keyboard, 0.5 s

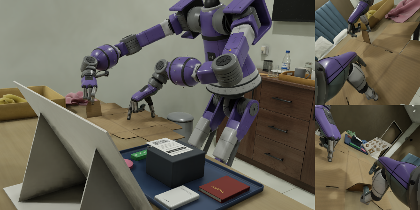R -259 364 1351, 6 94 -33, 17 -34 -93, 26, tips 16 18 107, 16 75 108, 6 44 74, -10 40 66. L -53 398 1353, 6 100 1, 96 -6 27, 62, tips 15 5 124, 14 -100 125, 6 -44 74, -10 -40 66. Base. Camera 417, 1 25 97, 100 -4 0

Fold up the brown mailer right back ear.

R> d25 f16 s37 i8 e1 j1 x1 L> x2 index 1 0 0
